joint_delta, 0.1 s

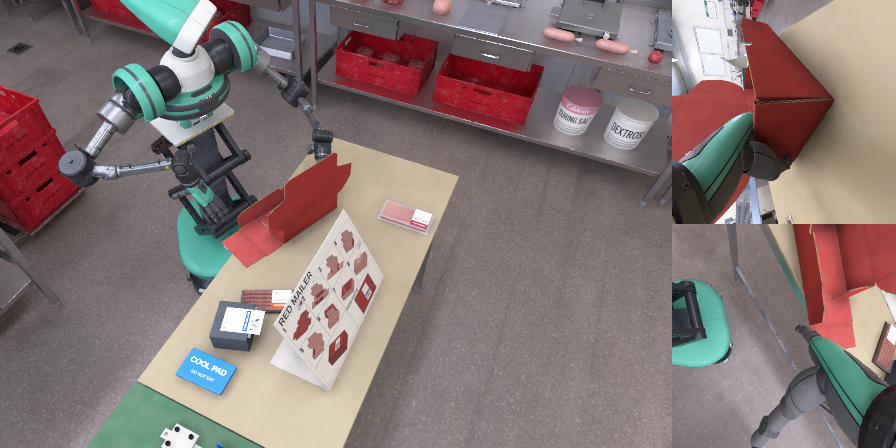R joints 31 70 -30 129 71 -90 5, 342 -261 883, -37 -33 -87, 65 58 -49, 96, tips 22 -31 114, 27 143 97, 4 154 101, -18 144 97, -36 119 91. L joints 35 35 -34 92 63 -46 -83, 605 128 828, 70 1 -72, 0 100 1, 7, tips 11 -38 124, 21 -60 125, 4 -61 124, -12 -61 122, -27 -61 109. Torso joints 247. Base. Camera 1450 -753 2119, -43 48 -77, 73 68 1

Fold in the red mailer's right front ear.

Rt500500500i500500500m500500501r500500500l498504495 L512498498495504477513503t500501500i500498500m500497500r500497500l500497500 B500500500
